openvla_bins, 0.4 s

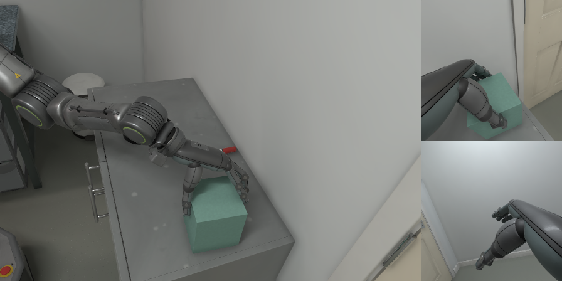R -594 483 164, 82 55 17, 3 26 -96, 114, tips 18 -13 147, 25 124 148, 5 125 149, -15 125 145, -33 123 122. L 13 140 722, 14 90 40, -97 21 -14, 112, tips 18 11 146, 25 -121 149, 4 -117 149, -15 -116 145, -34 -125 121. Camera 689, 11 -75 -65

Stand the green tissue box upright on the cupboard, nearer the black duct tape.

128 128 128 128 128 128 255 128 128 128 128 128 128 128 128 128 128 128 128 128 128 128 129 123 124 128 128 128 218 127 127 129 128 128 128 128 128 128 128 128 128 128 128 128
